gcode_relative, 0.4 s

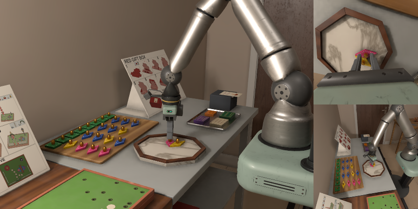R 450 -24 49, 0 0 -100, 38 -93 0, 26. Camera -93 1085 526, 46 -84 -28, -88 -48 1

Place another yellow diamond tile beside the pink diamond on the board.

G91 G1 X46.1 Y-3.8 Z15.4 A0.0 B-0.1 C-4.4 S25.8
